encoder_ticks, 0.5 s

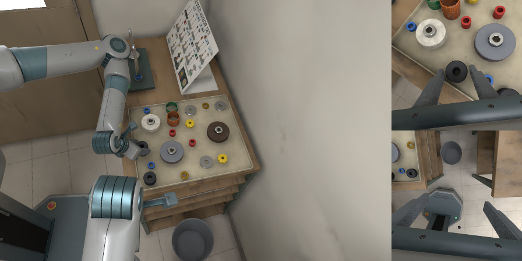R joints 99 34 -80 116 -77 100 -96, 507 -126 342, 0 0 -100, 0 -100 0, 128. L joints 69 39 -102 131 44 -107 144, 480 249 53, 32 38 -87, 76 -65 -1, 59. Torso joints 779. Base. Camera 589 -253 1020, 11 51 -85, 99 -7 8
3170,2433,1142,3373,1174,3188,961,128,2833,2490,885,3534,2544,832,3684,59,779,0,0,2048

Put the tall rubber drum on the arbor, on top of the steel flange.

3169,2433,1141,3374,1173,3187,962,128,2824,2490,872,3525,2525,847,3688,59,780,0,0,2048
